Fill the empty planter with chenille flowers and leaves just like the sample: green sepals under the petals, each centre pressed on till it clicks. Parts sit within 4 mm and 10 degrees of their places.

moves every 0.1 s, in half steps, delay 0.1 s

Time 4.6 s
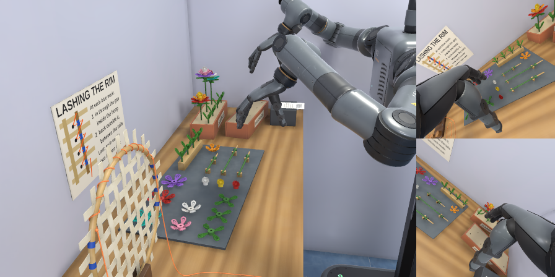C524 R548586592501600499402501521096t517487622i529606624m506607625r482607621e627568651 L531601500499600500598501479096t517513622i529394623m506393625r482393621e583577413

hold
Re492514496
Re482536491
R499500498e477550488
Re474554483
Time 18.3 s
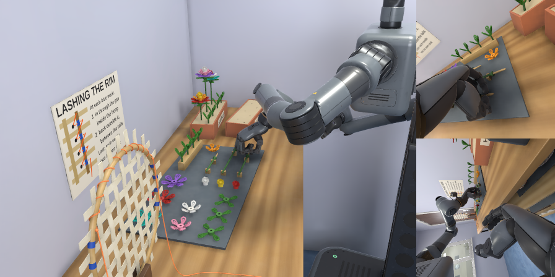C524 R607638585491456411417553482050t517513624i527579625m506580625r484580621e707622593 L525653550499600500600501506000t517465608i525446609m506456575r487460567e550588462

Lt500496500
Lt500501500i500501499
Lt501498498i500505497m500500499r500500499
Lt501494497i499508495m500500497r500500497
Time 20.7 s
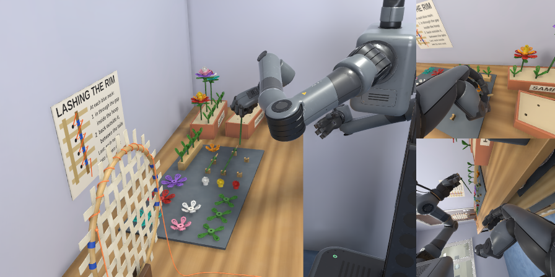C524 R606638585491456411417553482050t517513624i527579625m506580625r484580621e707622593 L521621580483587546594501533000t517463607i524450610m506455564r486457556e543591475

L508446603530488507500e453444595
L510450602532490507500e464440598
L512452601532490507500e472434595
L514454603531492505500e485432602
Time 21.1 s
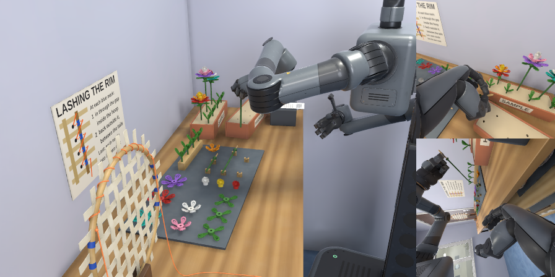C524 R607638585491456411417553482050t517513624i527579625m506580625r484580621e707622593 L523608606472571565591498542000t517463607i524450610m506455564r486457556e531576502

L519458605531492505500e493428603
Re499500498 L522462606533492504500e507430605
L522464606533492504500e517440606
L526470607535492505500e528448600
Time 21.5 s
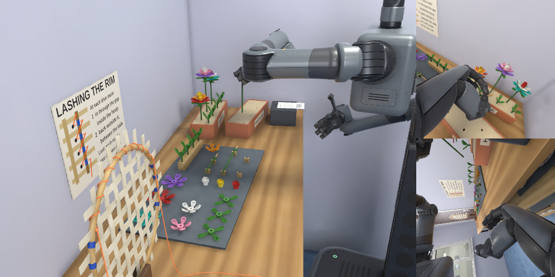C524 R607638585491456411417553482050t517513624i527579625m506580625r484580621e706622593 L527599630465552578588490546000t517463607i524450610m506455564r486457556e531561526

L531476608539494504500e540454605
L536488604545494502500e549462600
L541502596551494500500e559476599
L540516573549496501500e556494581
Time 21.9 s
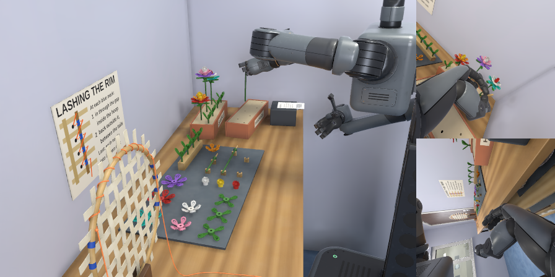C524 R607638585491456411417553482050t517513624i527579625m506580625r484580621e706622593 L534595654460523589586477545000t517463607i524450610m506455564r486457556e542553549

L533526544542498499500e544506559
L521528519533498498500e528512535
L511526503522500497500e514512517
L506516498514500498500e507508508
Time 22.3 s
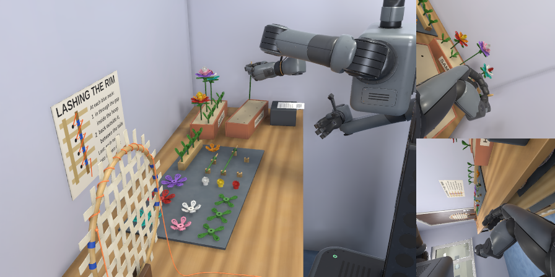C524 R607638585491456411417553482050t517513624i527579625m506580625r484580621e706622593 L539600660458500591586466539000t517463607i524450610m506455564r486457556e549555558

L504506499506500498500e503502503
L502502499
hold
hold
hold
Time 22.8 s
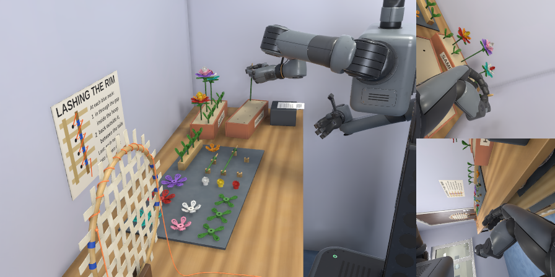C524 R607638585491456411417553482050t517513624i527579625m506580625r484580621e706622593 L539600660458498591585464538000t517463607i524450610m506455564r486457556e549555558

hold
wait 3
L499508498503500497500e500502500
L497516497506500494500e503498503
L499512496505500496500e504498505
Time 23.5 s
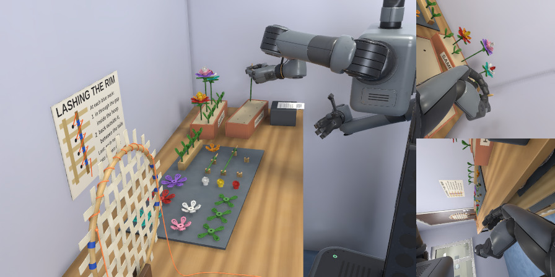C524 R607638585491456411417553482050t517513624i527579625m506580625r484580621e706622593 L539602660458497591585462537000t517463607i524450610m506455564r486457556e550555558

Le500500500
L500500500
hold
hold
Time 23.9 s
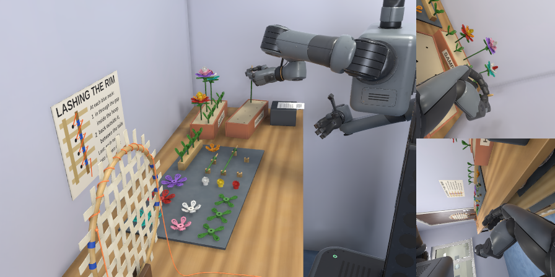C524 R607638585491456411417553482050t517513624i527579625m506580625r484580621e706622593 L539603659458496591584461537000t517463607i524450610m506455564r486457556e550555558

L500502500
L500504500e509488508
L500504500e511484509
L501502502e509490508
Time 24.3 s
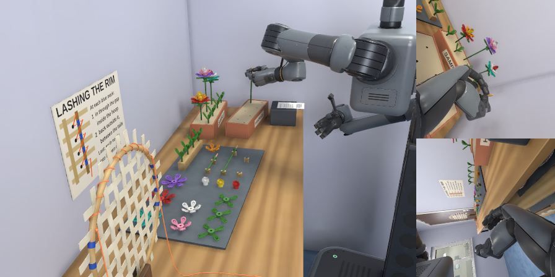C524 R607638585491456411417553482050t517513624i527579625m506580625r484580621e706622593 L539603659458496591584461537000t517463607i524450610m506455564r486457556e551554560

L500504500e506494504
L500502500
L502504499
L502506499e506498506
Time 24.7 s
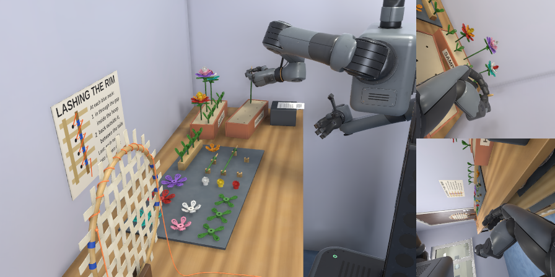C524 R607638585491456411417553482050t517513624i527579625m506580625r484580621e706622593 L539604660458496591584461537000t517463607i524450610m506455564r486457556e552553560

L500500500e500500500
hold
hold
hold
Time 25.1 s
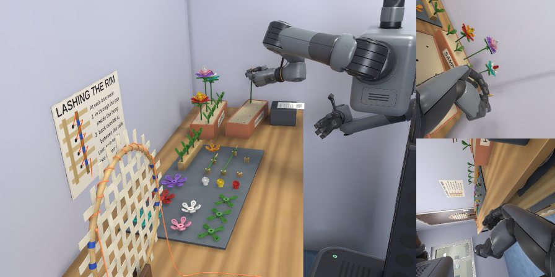C524 R606638585491456411417553482050t517513624i527579625m506580625r484580621e706622593 L539604660458496591584461537000t517463607i524450610m506455564r486457556e552553560

hold
hold
L500496500
L500494500
L499494498499500498500
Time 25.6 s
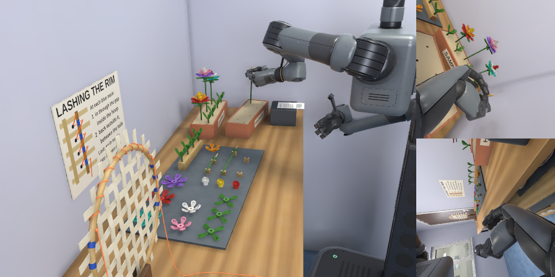C524 R607638585491456411417553482050t517513624i527579625m506580625r484580621e706622593 L539603660458496591584461537000t517463607i524450610m506455564r486457556e552552560

L499498498498500494500
hold
L500500500
hold
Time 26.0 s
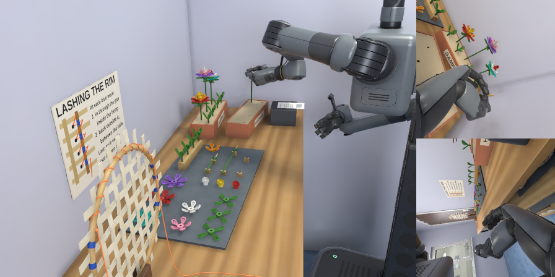C524 R607638585491456411417553482050t517513624i527579625m506580625r484580621e706622593 L539603659458498591583459537000t517463607i524450610m506455564r486457556e551552559

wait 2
L499502498t503494498i499508494
L499504498
hold
L500504500t503495498i500506495
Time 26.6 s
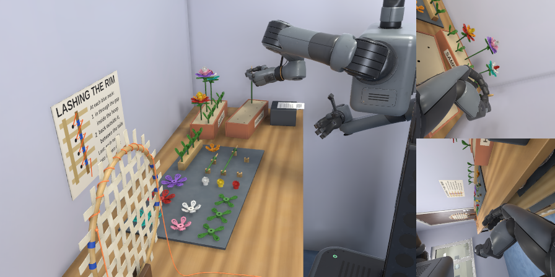C524 R607638585491456411417553482050t517513624i527579625m506580625r484580621e706622593 L539603659458498591583459537000t517463608i524450610m506455564r486457556e551552559

L500504500t502497499i500505496m500500501r500501502
L500504500m500501503r500501503
L500504500
L500506500
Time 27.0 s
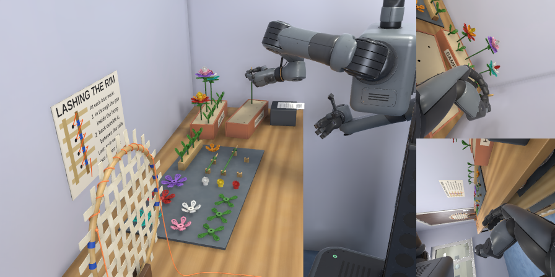C524 R607638585491456411417553482050t517513624i527579625m506580625r484580621e706622593 L539604659458498591583459537000t517463607i524450609m506456566r487458559e551553560

L500506500
L502508499m500500501r500500501
L502510499
L500510500
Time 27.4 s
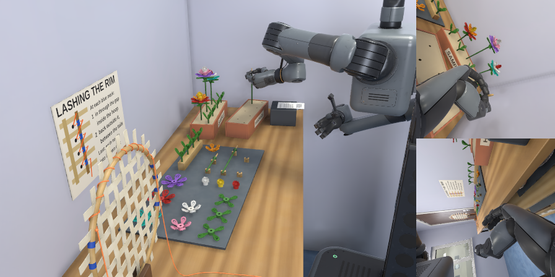C524 R607638585491456411417553482050t517513624i527579625m506580625r484580621e706622593 L539606659458498591583459537000t517463607i524450609m506456567r487458560e551554560

L500508500
L499508498
L499510498
L500510500
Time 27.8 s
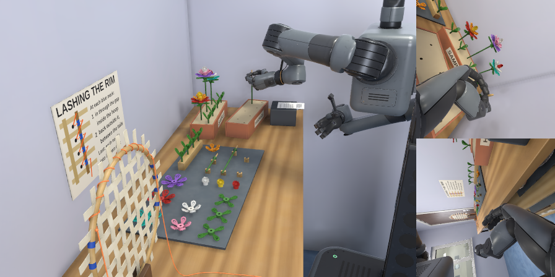C524 R607638585491456411417553482050t517513624i527579625m506580625r484580621e706622593 L539608659458498591583459537000t517463607i524450609m506456567r487458560e552555560

L500510500
L500510500
L500508500e506498506
L500506500e511488509
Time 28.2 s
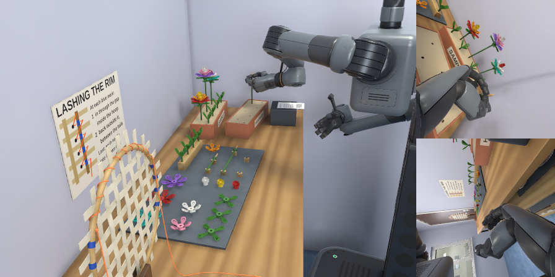C524 R607638585491456411417553482050t517513624i527579625m506580625r484580621e706622593 L539610659458498591583459537000t517463607i524450609m506456567r487458560e552556561

L500504500e511488509
Le506494504
L500500500
hold
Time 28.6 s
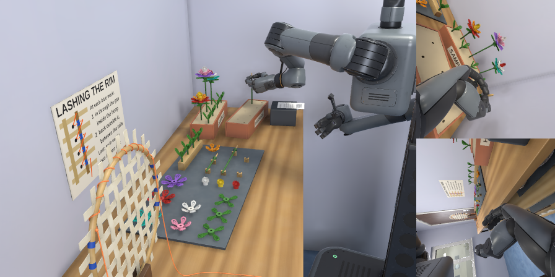C524 R607638585491456411417553482050t517513624i527579625m506580625r484580621e706622593 L539611659458497591583459537000t517463607i524450609m506456567r487458560e554554562

hold
hold
Lt501498499i500503498
Lt500501500i500501500
Li500499500
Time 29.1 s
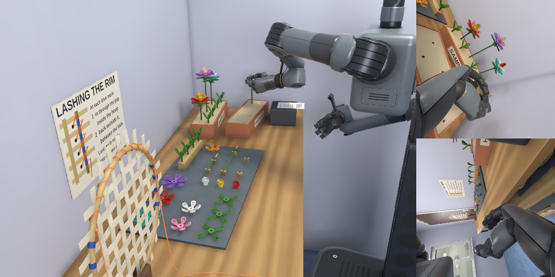C524 R607638585491456411417553482050t517513624i527579625m506580625r484580621e706622593 L539611659458498591583459537000t517463608i524450610m506456567r487458560e554554563

Lt500502500i500498500
Lt500502500i500497500
Lt500503500i500497500
Lt500508501i501489500m500500503r500501503
Lt500511501i501487499m500500505r500501505
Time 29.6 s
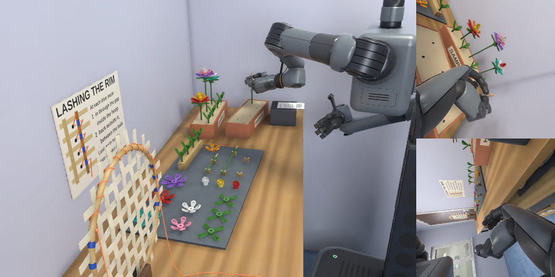C524 R607638585491456411417553482050t517513624i527579625m506580625r484580621e706622593 L539611659458498591583459537000t517466608i524447610m506456567r487458560e554554562

Lt500507501m500500506r500501505
Lt500502499
Lr500500502
Lm500500501
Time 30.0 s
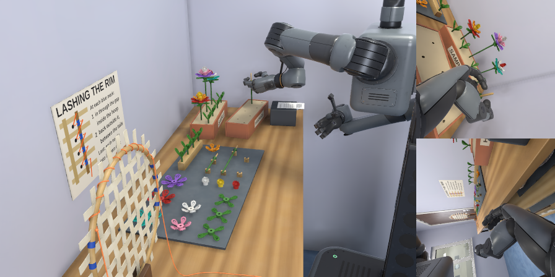C524 R607638585491456411417553482050t517513624i527579625m506580625r484580621e706622593 L539611659458498591583459537012t517474608i526434609m506456574r487459566e554554562

Lm500500501
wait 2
L508494480t500499500i500501500
L520484464498500501500t501496499i500504499m500500499r500500499
L536464467485502499500t501499500i500501500m500500501r500501500
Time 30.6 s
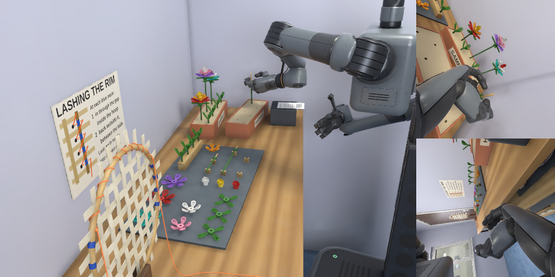C524 R607638585491456411417553482050t517513624i527579625m506580625r484580621e706622593 L541610655458498591584460537010t517473607i526435609m506456575r487459566e553552561

L551444475469506495500t501495499i500504499m500500498r500500499
L553436464456510493500t500501500i500501500m500500501r500500501
L546442441448514494500t500498499i500503499m500500499r500500499
L522460413448516494500t499502501i500498501m500500501r500500501
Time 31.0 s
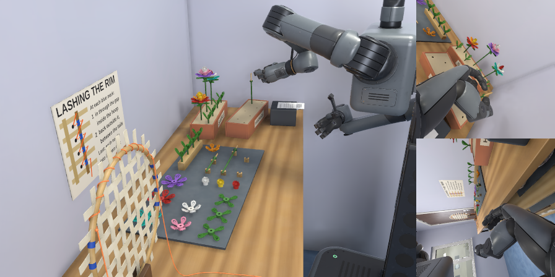C524 R607638585491456411417553482050t517513624i527579625m506580625r484580621e706622593 L551600648464523590584467542007t518470607i525438608m506456574r487460566e551541556

L499480393449518493500
L481500384452518495500
L471516383456518495500
L464528388461516496500
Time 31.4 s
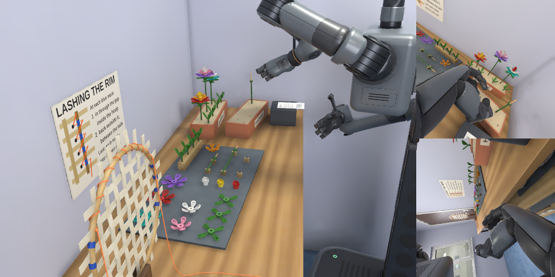C524 R606638585491456411417553482050t517513624i527579625m506580625r484580621e706622593 L550599621478559577589480540009t517472608i526436609m506456575r487460567e543526531

L459534391463514497500
L454540395465514497500e486492399
L452544398467514496500e493496401
L451546400468514498500e497504406
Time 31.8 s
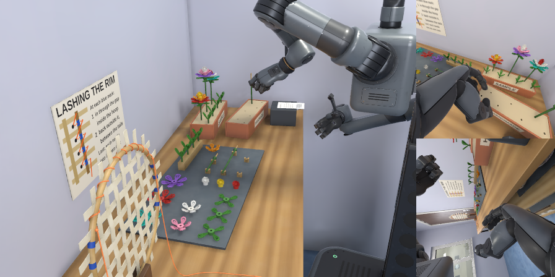C524 R607638585491456411417553482050t517513624i527579625m506580625r484580621e706622593 L541608597488578561593488535009t517472608i526436609m506456575r487460567e540524509

L448550403468514498500e501510411
L446554406468514498500e503514419
L445556408468514500500e506516429
L445560413468514500500e507516443
